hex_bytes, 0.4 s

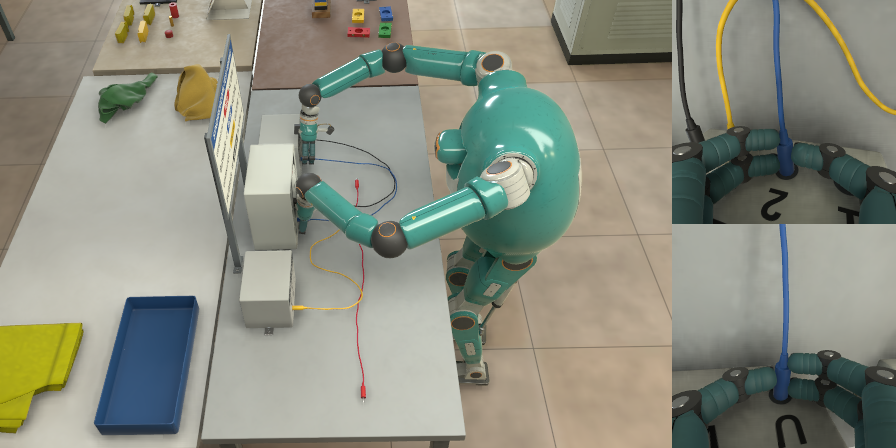R -153 1496 1655, -10 97 -21, 13 -20 -97, 7, tips 0 -14 129, 12 11 130, -12 10 131. L -154 1496 1387, -14 94 32, -13 31 -94, 7, tips 0 14 129, 12 -11 130, -12 -10 131. Base. Camera 2385, -3 74 67, 100 4 0

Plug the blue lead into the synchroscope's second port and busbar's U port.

80A8037F4800800800CFF80078480E8008798058008848037FA7F57F0800800800CFB80087780280078880180076D7F7800800800
